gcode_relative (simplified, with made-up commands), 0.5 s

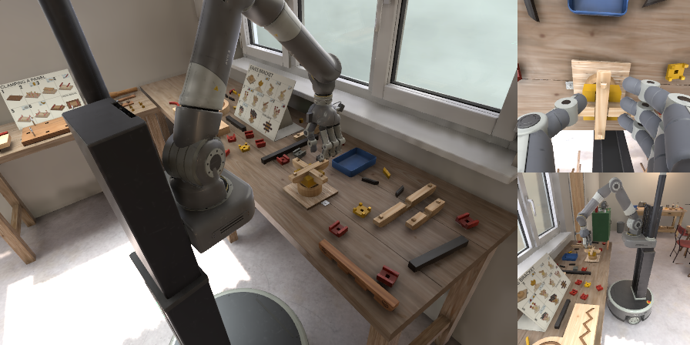R 534 14 163, -11 -4 -99, -13 -99 6, 47, tips 0 -36 175, 30 34 178, 0 34 178, -30 34 178. Base. Camera -184 -590 754, 47 66 -58, 76 -64 -11

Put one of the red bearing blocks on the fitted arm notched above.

G91 G1 X-0.1 Y0.2 Z1.6 A0.0 B0.0 C0.0 S70.1
M100 (thumb) 0.0 -17.9 5.1
M100 (index) 0.0 27.9 2.6
M100 (middle) 0.0 17.5 4.1
M100 (ring) 0.0 28.6 2.6
